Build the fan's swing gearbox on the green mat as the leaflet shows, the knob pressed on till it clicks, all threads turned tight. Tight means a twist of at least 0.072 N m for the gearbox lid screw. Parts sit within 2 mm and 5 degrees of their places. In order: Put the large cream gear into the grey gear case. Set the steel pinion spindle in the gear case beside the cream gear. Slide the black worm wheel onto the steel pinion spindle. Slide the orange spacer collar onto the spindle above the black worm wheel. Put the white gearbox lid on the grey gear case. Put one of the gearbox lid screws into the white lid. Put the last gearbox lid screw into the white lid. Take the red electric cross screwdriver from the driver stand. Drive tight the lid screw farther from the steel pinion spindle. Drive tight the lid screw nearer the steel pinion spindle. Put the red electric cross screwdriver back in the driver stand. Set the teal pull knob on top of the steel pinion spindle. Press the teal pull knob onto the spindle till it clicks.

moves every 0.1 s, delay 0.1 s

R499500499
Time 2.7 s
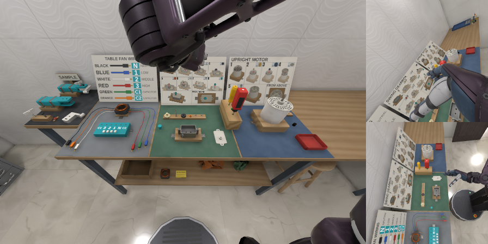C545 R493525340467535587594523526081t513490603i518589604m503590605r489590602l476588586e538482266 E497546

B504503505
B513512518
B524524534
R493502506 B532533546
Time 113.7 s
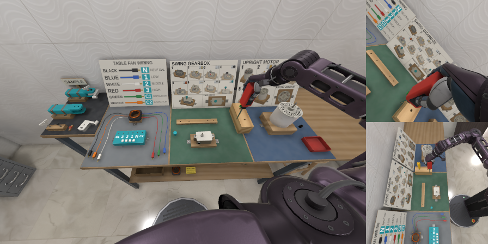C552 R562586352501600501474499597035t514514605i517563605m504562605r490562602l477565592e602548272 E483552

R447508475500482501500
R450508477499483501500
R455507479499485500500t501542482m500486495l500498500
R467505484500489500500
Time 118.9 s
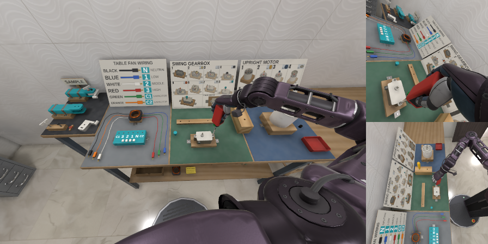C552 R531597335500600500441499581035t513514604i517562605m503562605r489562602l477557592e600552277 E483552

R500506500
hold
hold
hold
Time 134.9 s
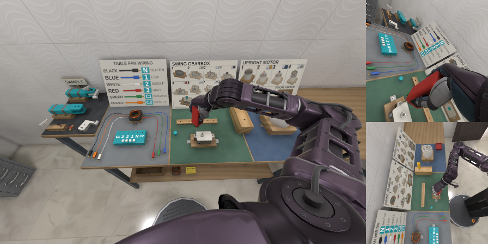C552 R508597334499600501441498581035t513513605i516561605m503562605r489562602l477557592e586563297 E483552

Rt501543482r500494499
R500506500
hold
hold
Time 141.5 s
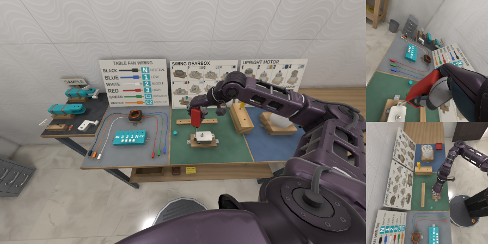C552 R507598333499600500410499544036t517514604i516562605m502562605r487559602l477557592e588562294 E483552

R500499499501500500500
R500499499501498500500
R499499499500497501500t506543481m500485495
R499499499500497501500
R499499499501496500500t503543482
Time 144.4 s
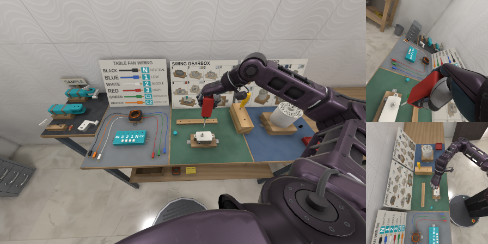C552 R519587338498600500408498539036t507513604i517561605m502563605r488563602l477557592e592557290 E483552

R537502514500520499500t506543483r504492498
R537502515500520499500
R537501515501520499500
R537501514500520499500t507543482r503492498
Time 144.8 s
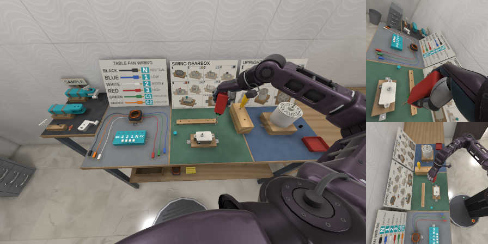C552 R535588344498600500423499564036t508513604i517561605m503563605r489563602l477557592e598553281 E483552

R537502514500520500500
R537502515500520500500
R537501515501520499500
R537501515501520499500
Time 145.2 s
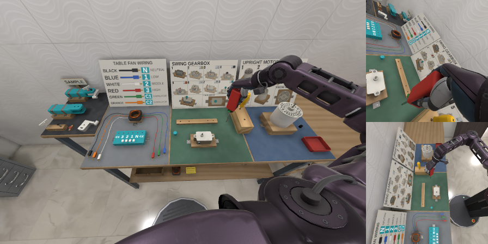C552 R549589350498600500441499581036t509513604i517561605m503563605r489563602l477557592e600550275 E483552

R537501514500520499500t507544482
R537501514500520499500
R537501515500520499500
R536501515500520499500
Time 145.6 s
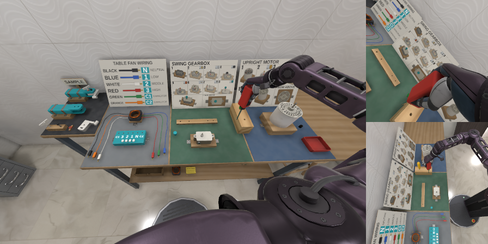C552 R565591356499600500467500594036t510513604i517561605m503563605r489563602l477557592e601549273 E483552

R534501514500519499500
R526501510501515499500
R518500507501510499500t507544482r503493499
R508499503
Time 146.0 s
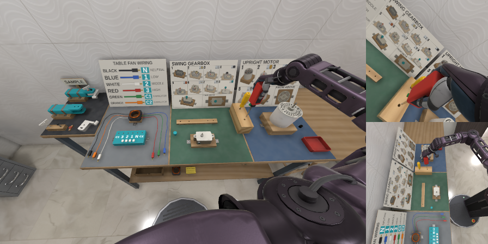C552 R581592362500600500496500600036t510513604i517561605m502563605r489563602l477557592e601550274 E483552

R501498500500502500500
hold
hold
hold
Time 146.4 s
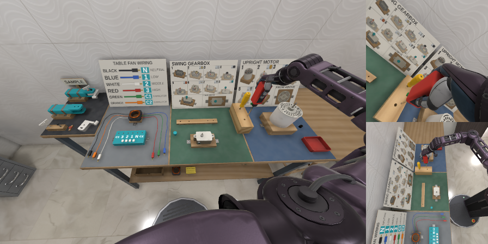C552 R584592363500600501501499600036t513513605i517561605m502563605r489562602l477557592e601550275 E483552

hold
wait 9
R496501496500499500500
R494505494500498501500
R494508494500498501500
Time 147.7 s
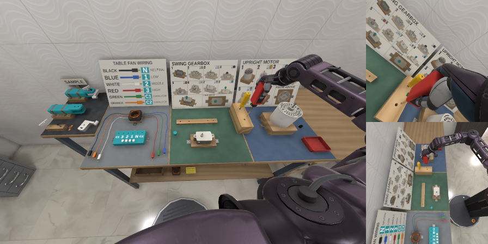C552 R583593363500600500500500600036t513513605i517561605m502563605r489562602l477557592e601550274 E483552

R495510495500498501500
R497513497
R498517498
R499521499
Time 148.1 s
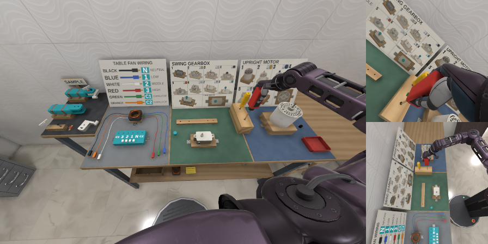C552 R581598361498600500498500600036t513513605i517561605m502563605r489562602l477557592e601550273 E483552

R499525499
R499525499t503544481r503493499
R498521499
R498514499
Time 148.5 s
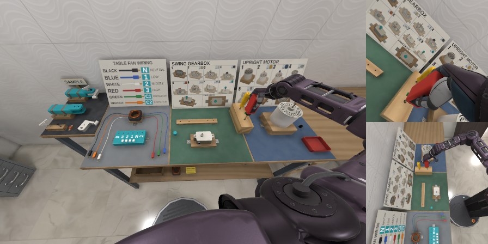C552 R581609361498600500498500600036t513513605i517561605m502563605r489561602l477557592e601551274 E483552

R499508499
R499502499
hold
hold
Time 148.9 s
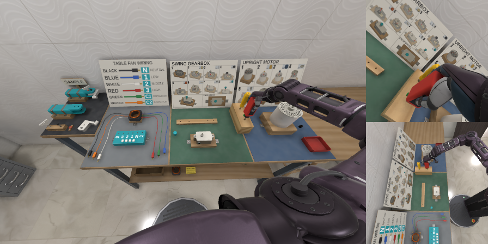C552 R581612361498600500498500600036t513513605i517561605m502563605r489561602l477557592e601552275 E483552

R499499499t500524494i500488497m500492498r501496499
Rt500501500i500499500m500499500r500499500
Rt500498500i500502500m500502500r500502500l500502500
Rt500496500i499504500m500504500r501505500l500505500
Rt500490499i500510500m500510500r500511500l500515500
Rt500487499i500515500m500515500r501513500l500516500
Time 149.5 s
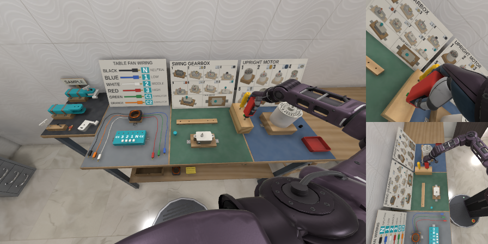C552 R581612361498600501498499600042t513510605i517564605m502565605r488564602l477559592e601552275 E483552

Rt500493499i501509500m501508500r501509500l501512499
Rt499500500i501503500m501502500l501504499
R499497500t500504500l500502499
R499493500i500499500
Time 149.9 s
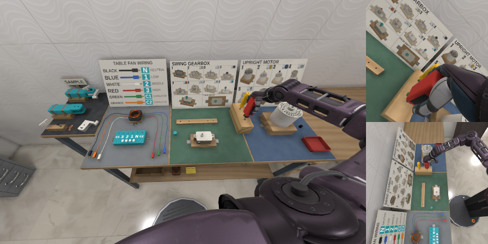C552 R582612361498600500498500600063t513501604i518576605m503576605r489576602l477574592e601552275 E483552

R499485499r500499500l499504499
R498475499
R498467499
R498465499
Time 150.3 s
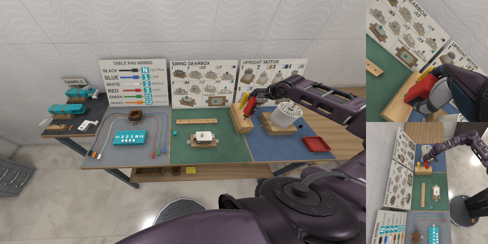C552 R581606361498600500498499600059t513504604i518575605m503575605r490575602l477575592e601551274 E483552

R499471500
R499479500
R499489500
R499495500
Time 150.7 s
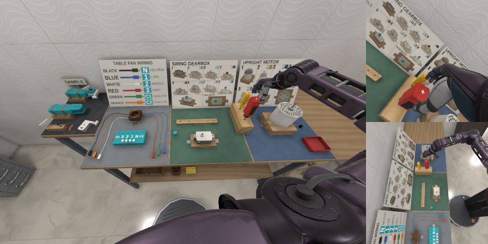C552 R581594361498600500498500600058t513504604i518575605m503575605r490575602l477577591e601549273 E483552

hold
hold
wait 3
Rt500499501i499502501m500495499r500499500
Rt500494501i498507501m500481492r500486496l501494502
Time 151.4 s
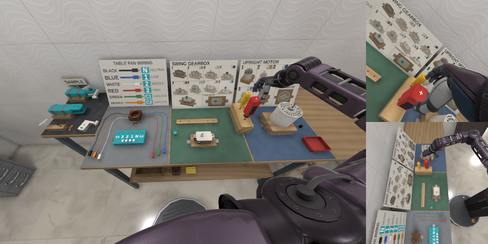C552 R581593361498600500498500600058t513504604i518575605m503575605r490575602l477577591e601549273 E483552

Rt500489500i496511499m501465474r501466482l504472498
Rt500488499i496511498m502469462r502462463l506457481
Rm502483467r502476460l504465463
Rt500496499r501492475l501486464
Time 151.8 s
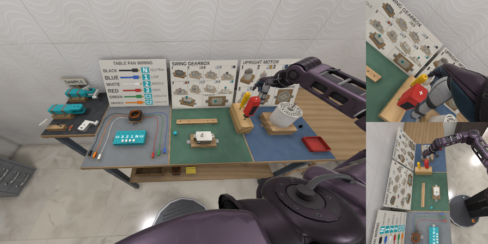C552 R581593361498600500498500600058t512492604i513587604m505538573r491536575l482539582e601549273 E483552

Rm500499494l500499479
Rr500500498
R498499499t500505501i500492501r500500496l501500496
R492500497501498499500t500511501i500484501
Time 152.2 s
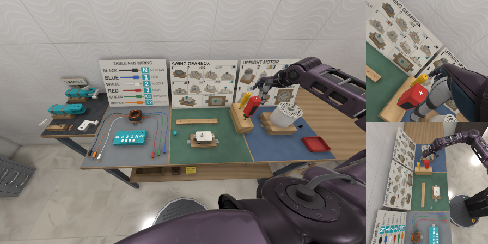C552 R581593361498600500498500600060t512490603i513589604m505537563r491534558l482532553e601549273 E483552

R483501495502496497500t500514501i500485501
R468502492503492494500t500512500i500487500
R453503489504489492500t500511500i500488500
R439505486505485490500t500512500i500495500
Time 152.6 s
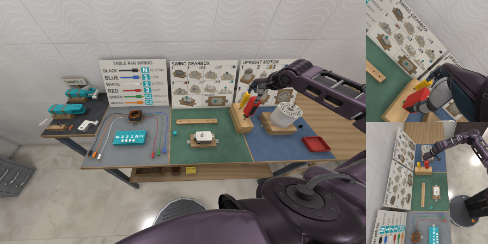C552 R575594360503600503492497600038t513503605i513572605m505537563r492533555l482533550e601549273 E483552

R431508483506483489500t500506500i500495500
R429513483506482488500t500503500
R433518484506482489500t500502500
R439522486506484490500t500499500i500499500
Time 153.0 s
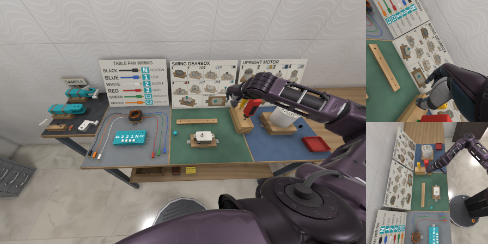C552 R546598353518597515465492594024t513513605i513563605m505536562r492533555l482532550e598555280 E483552

R444524487505487491500t501509499i501490499m500500499l500500499
R447528488504488492500t500503500i500499500m501500500l500501500e473531527
R449531489504487492500t501512498i501491498m500500499r500500499l500500499e470532524
R450533489504487492500t499498500i499505500m500500501r500501500l500500501e468532521
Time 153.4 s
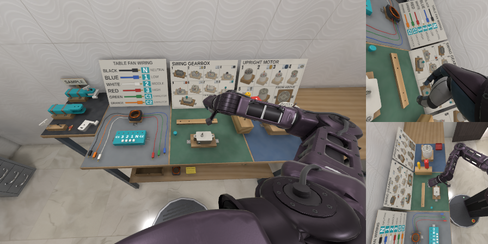C552 R523609349526593526447492584017t513518604i513559605m506536562r492533555l482533550e589568292 E483552

R451534489504488492500e464533519
R451534489505488492500i499506501r500500501
R452535489505488492500
R452534489505488492500t500499500
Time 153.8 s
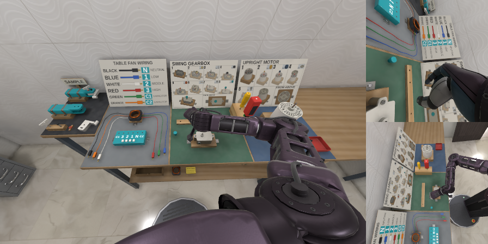C552 R503623345532587537432494573020t512516604i513562605m505536563r492534556l482533550e574582300 E483552

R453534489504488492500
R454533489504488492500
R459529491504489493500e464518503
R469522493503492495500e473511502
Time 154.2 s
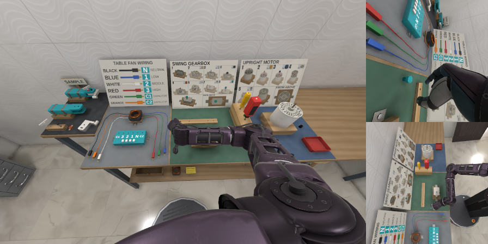C552 R485637342535581547421499561021t512516604i513563605m505536563r492534556l482533551e557594303 E483552

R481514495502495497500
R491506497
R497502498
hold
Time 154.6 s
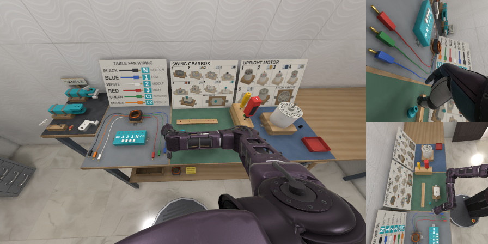C552 R478642340535579551417501556021t512516604i513563605m505536563r492534556l482533551e549598303 E483552

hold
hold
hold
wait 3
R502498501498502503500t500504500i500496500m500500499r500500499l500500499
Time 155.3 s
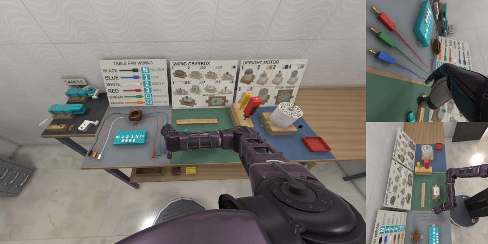C552 R478642340535579551417500556021t512516604i513563605m505536563r492534556l482533551e549598303 E483552

R506496503494504507500t501512498i501488498m500500498r500500498l500500498
R511494507489508513500t501506499i501494499m500500499r500500499l500500499
R516493509486511517500t500497500i500503500m500500501r500500501
R518494511484512519500r500500501l500500501
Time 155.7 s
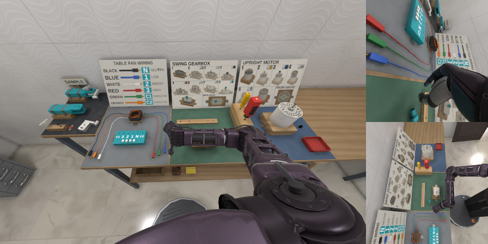C552 R481641342527588539422496562009t513524603i513555604m505536561r492534555l482533549e553597303 E483552

R518494511484513520500i499505501
R519496511483513520500t500498501
R519497511483513520500
R520498511483513521500e525488493
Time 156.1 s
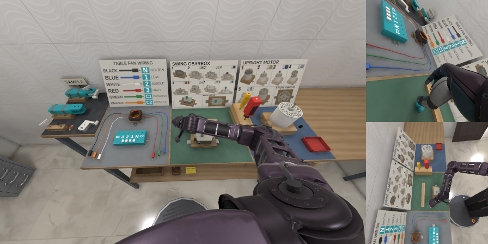C552 R488639346505599514437493577019t513517604i513561605m505536563r492534555l482533550e563593300 E483552

R521500511484513521500
R523503512484513520500
R523505512483513520500
R523507512483513520500
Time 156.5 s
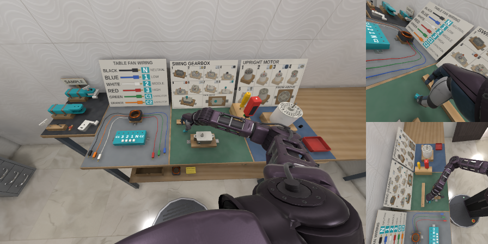C552 R496639350476597492454496589019t513517605i513561605m505536563r492534555l482533550e573589297 E483552

R522508511484512519500
R517507509488510515500
R511505506492507511500
R505502502
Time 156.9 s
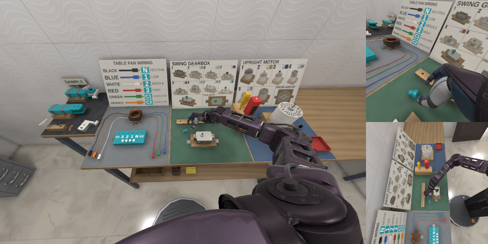C552 R504642354451585479469505595019t513517605i513561605m505536563r492534555l482533550e577587294 E483552

R501500500
R499500499500500500500
R499500499
hold
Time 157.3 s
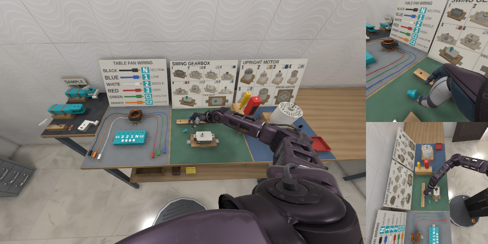C552 R505642355448583478470506595019t513517605i513561605m505536563r492534555l482533550e577587294 E483552

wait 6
R497503498
R494508497
R491513496
R489515496
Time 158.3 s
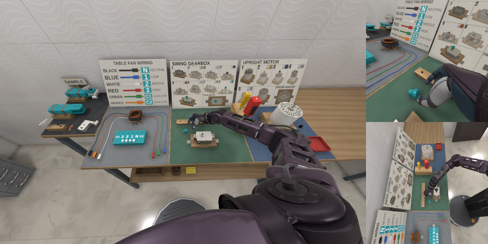C552 R503645354449583478470506595019t513517605i513561605m505536563r492534555l482533550e577588294 E483552

R490514495
R492512496
R493509497
R495506497
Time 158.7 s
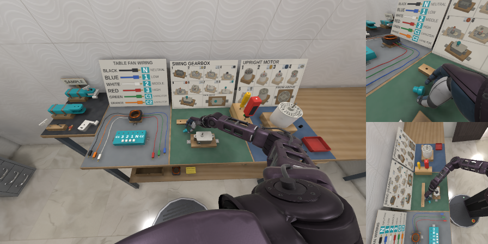C552 R500650353448583478470506595019t513517605i513561605m505536563r492534555l482533550e573592294 E483552

R497503498
hold
R499500499
R499500499t500506500i500495500
hold
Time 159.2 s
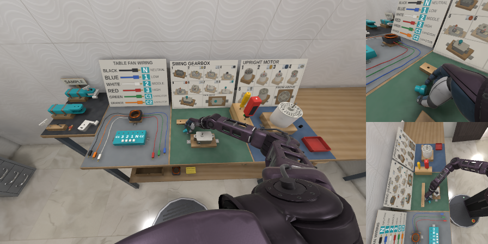C552 R499652352448583478470506595019t513517605i513561605m505536563r492534555l482533550e572593294 E483552

Rt500506500i500495500
Rt500505500i500494500
Rt500504500i500495500
Rt500501500i500498500
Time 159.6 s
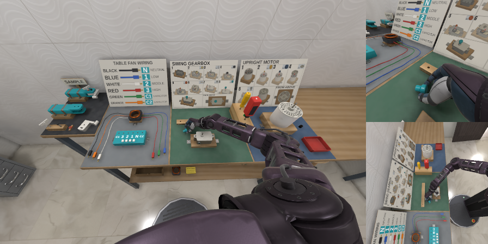C552 R499652352448583478470506595010t513523605i513556605m505536563r492534555l482533550e572593294 E483552

Rt500505498i501495498m500500499
Rt501510497i502490497m500500497r500500498l501500498
Rt501511497i502489497
Rt501511497m500500497r500500497
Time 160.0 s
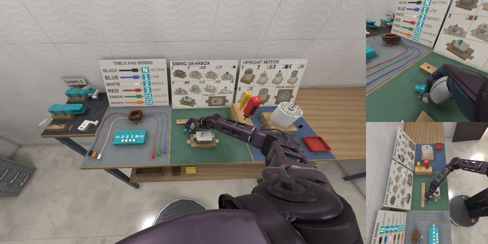C552 R499652352448583478470506595008t513525604i513554605m505536562r492534555l482533550e572593294 E483552

Rm500500497l501500498
Rr500500498
Rm500500497r500500498l500500498
hold
R499496499501499499500m500500497r500500498l500500498
